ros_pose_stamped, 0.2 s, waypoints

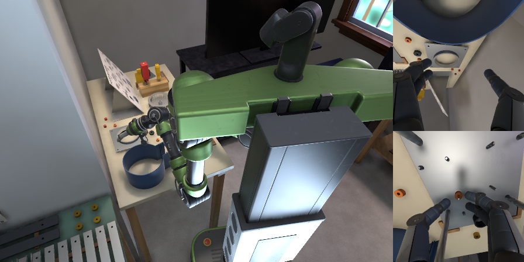R 535 232 849, 3 -3 -100, 10 -99 3, 27, tips 0 -24 146, 12 20 147, -12 20 147. L 422 480 973, 42 37 -83, -42 89 18, 99, tips 0 59 146, 12 -57 147, -12 -57 147. Base. Camera -462 300 1867, 70 -11 -71, -15 -99 1
right_pose: {position: {x: 0.5347, y: 0.2316, z: 0.8493}, orientation: {x: 0.998, y: 0.053, z: 0.012, w: 0.014}}
right_gripper: {position: 0.0269}
right_thumb: {thumb_x: 0.0000, thumb_y: -0.0240, thumb_z: 0.1464}
right_index: {index_x: 0.0115, index_y: 0.0199, index_z: 0.1467}
right_middle: {middle_x: -0.0115, middle_y: 0.0200, middle_z: 0.1467}
left_pose: {position: {x: 0.4224, y: 0.4801, z: 0.9729}, orientation: {x: -0.187, y: 0.938, z: 0.145, w: 0.254}}
left_gripper: {position: 0.0991}
left_thumb: {thumb_x: 0.0000, thumb_y: 0.0588, thumb_z: 0.1459}
left_index: {index_x: 0.0115, index_y: -0.0574, index_z: 0.1470}
left_middle: {middle_x: -0.0115, middle_y: -0.0574, middle_z: 0.1470}
base: {forward: 0.0000, left: 0.0000, turn_left: 0.000}

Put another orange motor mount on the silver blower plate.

right_pose: {position: {x: 0.5288, y: 0.1858, z: 0.9260}, orientation: {x: 0.998, y: 0.052, z: 0.011, w: 0.015}}
right_gripper: {position: 0.0248}
right_thumb: {thumb_x: 0.0000, thumb_y: -0.0212, thumb_z: 0.1456}
right_index: {index_x: 0.0115, index_y: 0.0200, index_z: 0.1467}
right_middle: {middle_x: -0.0115, middle_y: 0.0201, middle_z: 0.1467}
left_pose: {position: {x: 0.4645, y: 0.4385, z: 0.9379}, orientation: {x: -0.044, y: 0.982, z: 0.116, w: 0.144}}
left_gripper: {position: 0.0649}
left_thumb: {thumb_x: 0.0000, thumb_y: 0.0407, thumb_z: 0.1459}
left_index: {index_x: 0.0115, index_y: -0.0393, index_z: 0.1469}
left_middle: {middle_x: -0.0115, middle_y: -0.0393, middle_z: 0.1469}
base: {forward: 0.0000, left: -0.0001, turn_left: 0.000}
